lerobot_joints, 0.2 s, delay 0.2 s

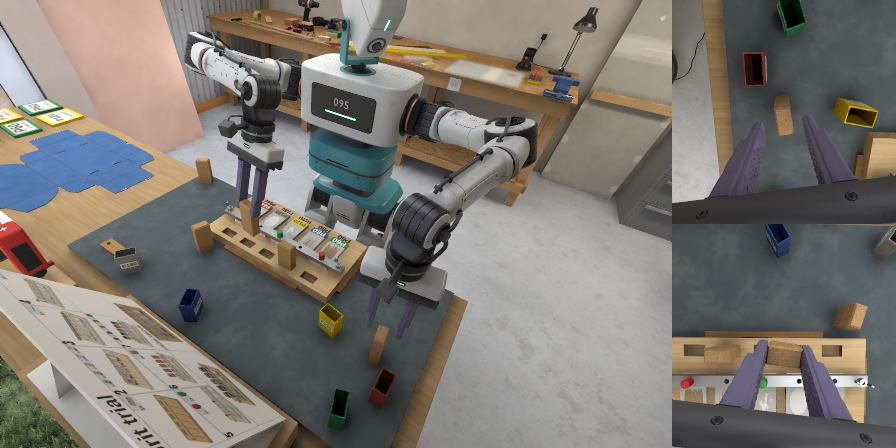R joints 112 14 -97 89 97 -87 82, 504 -26 1034, 24 -3 -97, -14 -99 0, 39. L joints 114 42 -122 64 113 -84 25, 569 370 981, 0 0 -100, 16 -99 0, 46. Torso joints 347. Base. Camera 923 427 1512, -67 -35 -65, -52 85 8
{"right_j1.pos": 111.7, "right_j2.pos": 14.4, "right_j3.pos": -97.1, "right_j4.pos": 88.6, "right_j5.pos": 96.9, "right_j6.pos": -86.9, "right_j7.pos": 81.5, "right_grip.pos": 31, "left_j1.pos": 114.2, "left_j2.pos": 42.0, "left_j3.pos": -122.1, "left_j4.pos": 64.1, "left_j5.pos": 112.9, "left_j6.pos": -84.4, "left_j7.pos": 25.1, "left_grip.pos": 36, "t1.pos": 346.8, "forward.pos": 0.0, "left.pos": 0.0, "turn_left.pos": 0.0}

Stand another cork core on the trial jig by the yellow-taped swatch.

{"right_j1.pos": 106.9, "right_j2.pos": 10.5, "right_j3.pos": -99.8, "right_j4.pos": 91.6, "right_j5.pos": 91.4, "right_j6.pos": -80.7, "right_j7.pos": 82.2, "right_grip.pos": 23, "left_j1.pos": 114.4, "left_j2.pos": 42.0, "left_j3.pos": -122.1, "left_j4.pos": 64.3, "left_j5.pos": 112.7, "left_j6.pos": -84.5, "left_j7.pos": 25.1, "left_grip.pos": 36, "t1.pos": 345.4, "forward.pos": -0.1, "left.pos": 0.0, "turn_left.pos": 0.0}
